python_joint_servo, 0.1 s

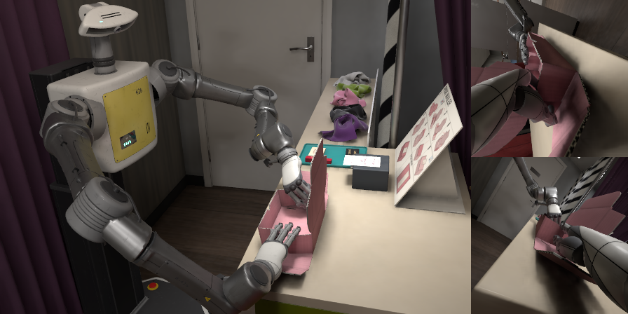R joints 68 53 -108 68 14 59 50, 648 -178 833, -1 55 -84, 1 84 55, 41, tips 30 104 101, 29 156 103, 5 166 110, -19 157 105. L joints 50 51 -69 115 26 -41 -6, 663 91 874, 66 7 -75, -11 99 0, 0, tips 18 -43 122, 21 -57 122, 7 -48 68, -11 -47 60. Torso joints 693. Base. Camera 995 -1055 1581, -41 81 -41, 91 42 -7
right.servo_j([1.180, 0.933, -1.887, 1.188, 0.251, 1.029, 0.868])
right.gripper.move(0.041)
right.move_thumb(0.030, 0.104, 0.101)
right.move_index(0.029, 0.156, 0.103)
right.move_middle(0.005, 0.166, 0.110)
right.move_ring(-0.019, 0.157, 0.105)
left.servo_j([0.876, 0.889, -1.200, 2.012, 0.461, -0.721, -0.108])
left.gripper.move(0.000)
left.move_thumb(0.018, -0.043, 0.122)
left.move_index(0.021, -0.057, 0.122)
left.move_middle(0.007, -0.048, 0.068)
left.move_ring(-0.011, -0.047, 0.060)
torso.move(0.693)
base.move(0.000, 0.000, 0.000)

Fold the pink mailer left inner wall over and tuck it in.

right.servo_j([1.174, 0.914, -1.889, 1.165, 0.252, 1.029, 0.865])
right.gripper.move(0.040)
right.move_index(0.029, 0.154, 0.106)
left.servo_j([0.870, 0.882, -1.206, 1.997, 0.459, -0.716, -0.112])
left.move_thumb(0.021, -0.058, 0.115)
left.move_index(0.022, -0.044, 0.115)
left.move_ring(-0.012, -0.046, 0.060)
base.move(0.000, 0.000, 0.001)
